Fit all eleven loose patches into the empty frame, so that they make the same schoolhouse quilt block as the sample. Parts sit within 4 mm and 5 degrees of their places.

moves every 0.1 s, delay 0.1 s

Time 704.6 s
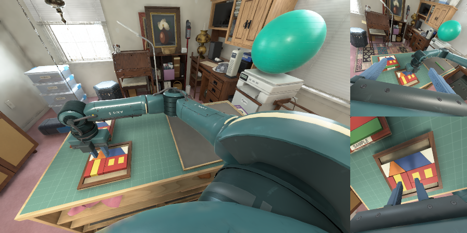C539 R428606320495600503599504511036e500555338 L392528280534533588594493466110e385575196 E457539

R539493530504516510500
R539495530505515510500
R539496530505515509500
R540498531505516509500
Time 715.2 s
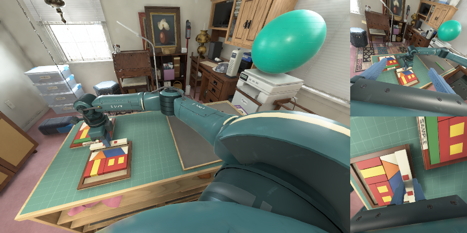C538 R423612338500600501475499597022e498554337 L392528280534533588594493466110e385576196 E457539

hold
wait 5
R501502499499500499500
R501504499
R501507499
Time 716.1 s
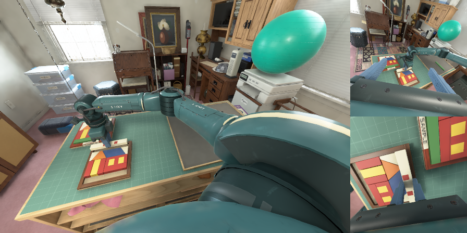C538 R423613338500600500475500597022e498554337 L392528280534533588594493466110e385576196 E457539

R501508500
R501507499
R500505498
R500505498
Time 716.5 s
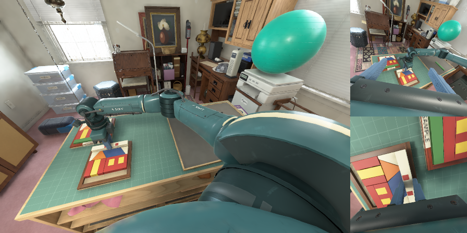C538 R423616337501600500476500597022e498555337 L392528280534533588594493466110e385576196 E457539

R500505499
hold
R500502501
hold
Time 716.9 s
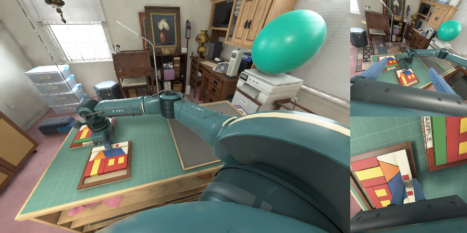C538 R423617337501600500476500597022e498556337 L392528280534533588594493466110e385576196 E457539

hold
R500500500
hold
R500500500500500500510
R500500500500500500505
hold
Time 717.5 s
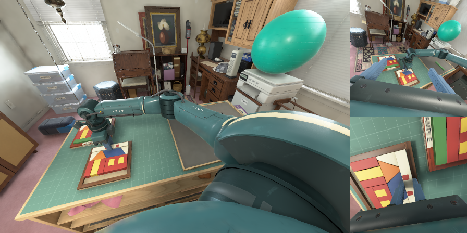C538 R423618337501600500476500597027e498556337 L392528280534533588594493466110e385576196 E457539

hold
R500498500
R500489500
R503479502500502500500
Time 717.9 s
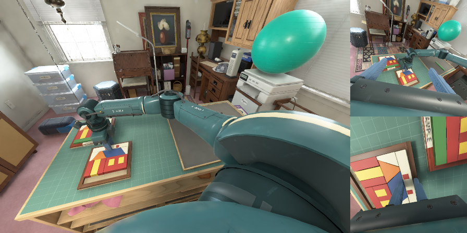C538 R423617337501600500476500597027e498556337 L392528280534533588594493466110e385576196 E457539

R514473508501508502500
R526473514503514504512
R532478519504516507500
R532485519505516509500
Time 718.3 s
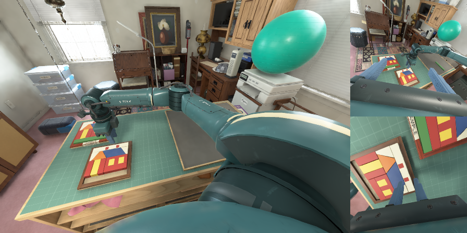C538 R430606341496600503489497599027e505552342 L392528280534533588594493466110e385576196 E457539

R532492519506516510500
R532496519506515510500
R535498520506515510500
R539498521506516510500
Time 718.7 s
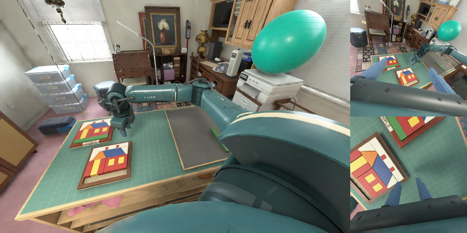C538 R446603350482597515516487598039e531551349 L392528280534533588594493466110e385576196 E457539

R544498521505517508500
R549499522503517506500
R553500521501517503500e553494494
R556501520500517501500e550491491
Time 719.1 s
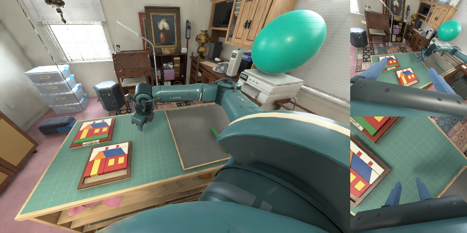C538 R463603358477594525538485591039e548551349 L392528280534533588594493466110e385576196 E457539

R557501517499517500500
R557501514499516499500
R557500512499515499500
R558500510499515499500
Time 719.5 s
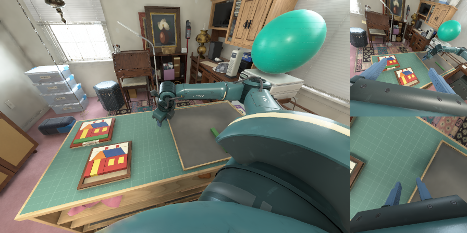C538 R487603365483594529558486580039e569548343 L392528280534533588594493466110e385575196 E457539

R559501506497515498500
R559501502495515497500
R559501499493515497500
R559502495491514497500
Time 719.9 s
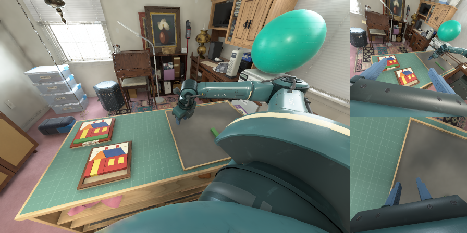C538 R511603367492596527574488566039e586544333 L392528280534533588594493466110e385575196 E457539

R559502490489514497500
R558503486489515498500
R556504482489515499500e526488465
R554506479489515499500e525491463
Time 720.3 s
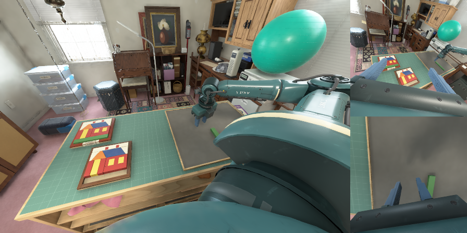C538 R536604362499599513586494550039e600538320 L392528280534533588594493466110e385575196 E457539

R549508478491514500500
R543510477493514500500
R534512479496511500500
R523513484498508500500
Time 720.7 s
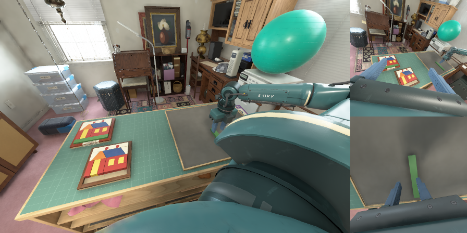C538 R556608352500600501595500532039e609534304 L392528280534533588594493466110e385576196 E457539

R512512492499505500500
R504511497
R501507500
R500503500
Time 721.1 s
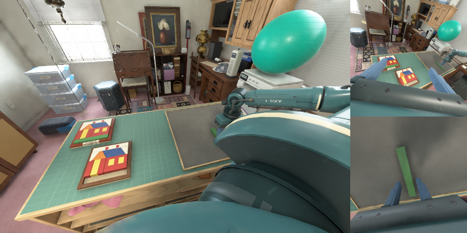C538 R560612349500600500597500526039e610532299 L392528280534533588594493466110e385576196 E457539

R500501500
hold
hold
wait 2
R498507505
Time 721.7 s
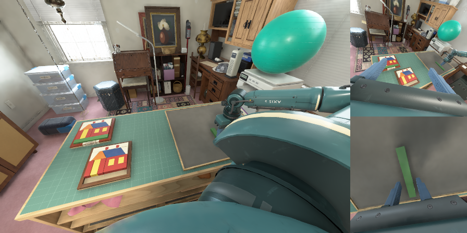C538 R560613349500600500597500526039e610532300 L392528280534533588594493466110e385576196 E457539

R496515508501500500500
R497516506
R499512502
R500508500
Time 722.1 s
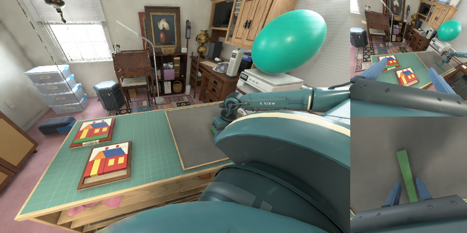C539 R559618351500600500597500526039e609532303 L392528280534533588594493466110e385576196 E457539

R500505500
hold
hold
R500500500500500500476
hold
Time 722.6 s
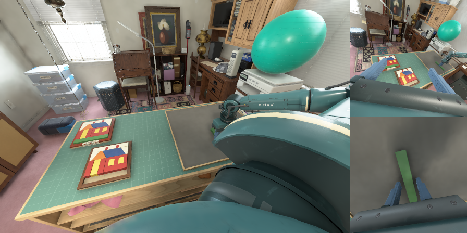C538 R559620351500600501597500526039e609533304 L392528280534533588594493466110e385576196 E457539

hold
hold
hold
hold
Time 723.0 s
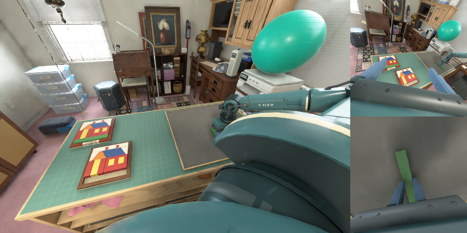C538 R559620351500600500597500526022e608533304 L392528280534533588594493466110e385576196 E457539

hold
R500500500500500500490
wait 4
R500491500
R498480501500499500500e503502493
R486471507501494500500
R472467513502489500500
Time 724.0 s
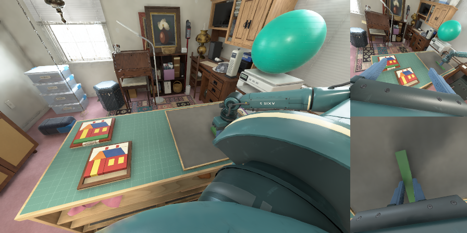C538 R558614352500600501596500527022e609533303 L392527280534533588594493466110e384575197 E457539

R459472517505486499500
R452479518508484499500
R448485515510484500500
R446489512511485501500
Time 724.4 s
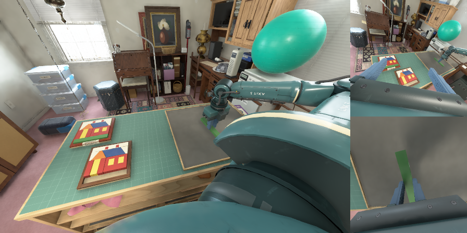C538 R544604358500600508590496544022e605535312 L392527280534533588594493466110e384575196 E457539

R444492508511485501500
R443493504510486502500
R443494499508487503500
R444495495507487504500
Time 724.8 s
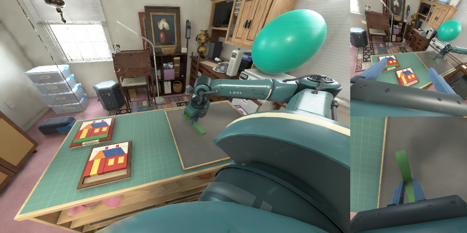C538 R521600362496597522578489561022e594540326 L392527280534533588594493466110e384575196 E457539

R444496491505487503500e465509528
R444497487503486503500e463506526
R446498484502486502500
R447500480500487502500
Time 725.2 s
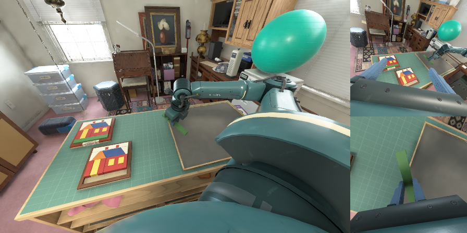C538 R497599358487595528566487574022e579545338 L392528280534533588594493466110e385575196 E457539

R448500476500487502500
R449500473500486501500
R451499470500486501500
R452499468499485501500e454502510
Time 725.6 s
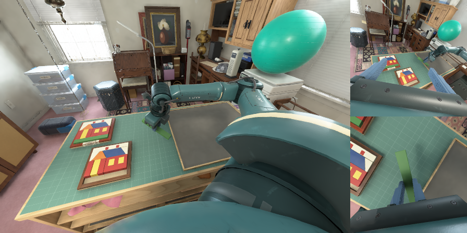C538 R475599349480595525550488586022e561549346 L392528280534533588594493466110e385576196 E457539

R455500466499485500500e454502507
R457502464498484498500e449503503
R461504462496484495500
R465506462496484493500
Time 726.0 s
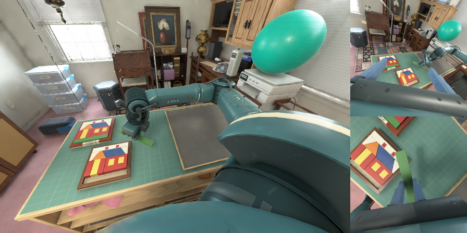C538 R456599335476595518530489595022e540551349 L392528280534533588594493466110e385575196 E457539

R470507464495484491500
R473508466495485490500
R476509468496485490500
R478510469496485490500
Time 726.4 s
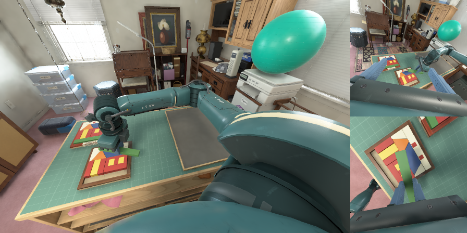C538 R443602320486599507507494600022e519552347 L392528280534533588594493466110e385576196 E457539

R480511471497485491500
R482512474498486493500
R486513479499488496500
R490514485499491498500
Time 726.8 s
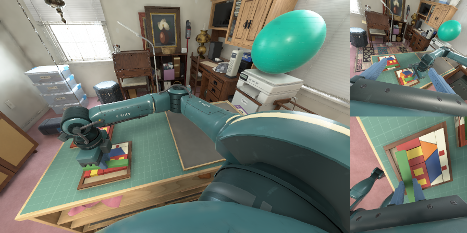C538 R434607308498600501484499599022e503554340 L392528280534533588594493466110e385576196 E457539

R494513492
R498510497500498500500
R500506500
R500503500
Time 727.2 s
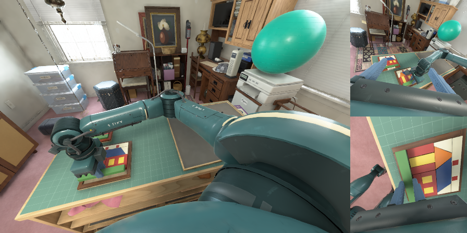C538 R431612304500600500476500597022e499556337 L392528280534533588594493466110e385576196 E457539

hold
hold
R500500500
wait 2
R500503500
R500505500
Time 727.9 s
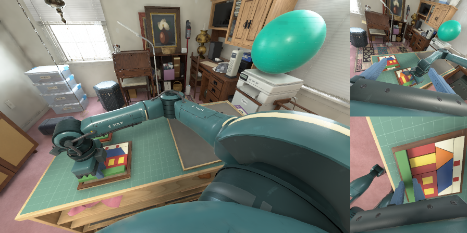C538 R431613304500600501476499597022e499556337 L392528280534533588594493466110e385576196 E457539

R500507500
R500507500
R500506501
R500504502
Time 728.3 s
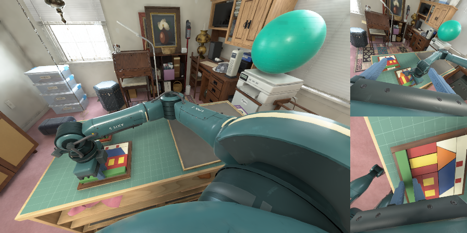C538 R431615304500600501476499597022e499558337 L392528280534533588594493466110e385576196 E457539

R500504502
R500505501
R500504500
R500503500
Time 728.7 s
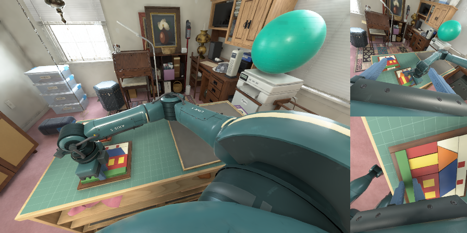C538 R431617304500600500476500597022e499559337 L392528280534533588594493466110e385576196 E457539

hold
hold
hold
R500500500500500500510
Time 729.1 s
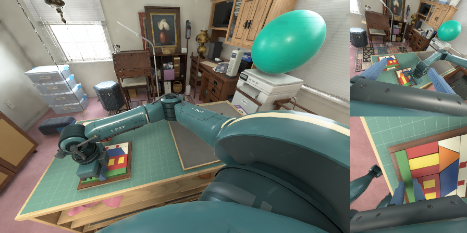C538 R431618304500600500476499597022e499559337 L392528280534533588594493466110e385576196 E457539

R500500500500500500505
hold
hold
R500494500
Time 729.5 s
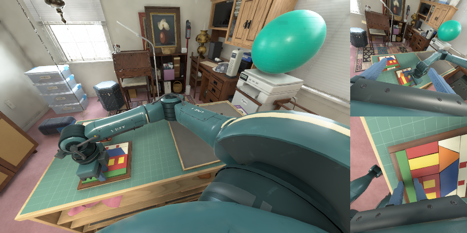C538 R431618304500600500476500597027e499559337 L392528280534533588594493466110e385576196 E457539

R500485499
R501470499
R502456499500500501500
R504448499501500503526
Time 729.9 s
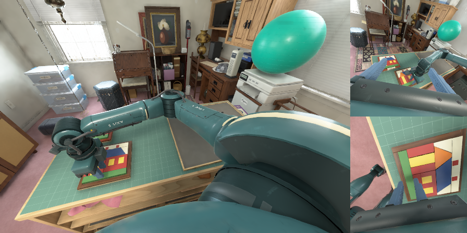C538 R431607304499600501476499597027e499554338 L392528280534533588594493466110e385576196 E457539

R506446498501500505500
R510453497502500508500
R515467496503500512500
R516481496504500512500
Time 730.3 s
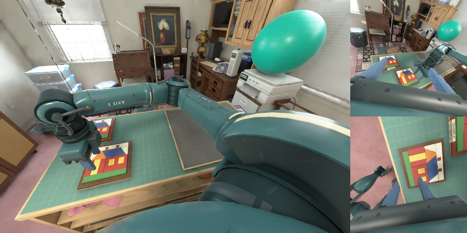C538 R435589303490599503476495597052e502546341 L392528280534533588594493466110e385576196 E457539

R514491496503500511500
R509497497502500508500
R506500498501500505500
R504500499501500503500
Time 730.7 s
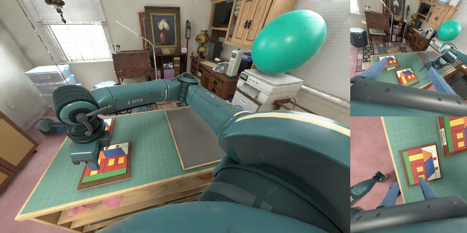C538 R440585302475597507477487597053e510545345 L392528280534533588594493466110e385576196 E457539

hold
hold
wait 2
R500500499
hold
